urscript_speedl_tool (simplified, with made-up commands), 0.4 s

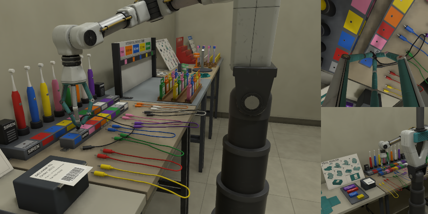R -291 322 819, 0 100 0, 95 0 -30, 11, tips 0 -13 199, 10 6 198, -9 6 198. Base. Camera 391, 0 31 95, 100 1 0

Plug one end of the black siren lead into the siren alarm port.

speedl(in_tool([-0.002, -0.029, -0.003, 0.00, 0.00, 0.00]), a=5)
rq_move(255)
set_thumb([0.000, -0.002, 0.001])
set_index([0.002, 0.002, 0.000])
set_middle([0.000, 0.000, 0.000])
set_base([0.000, 0.000, 0.000])
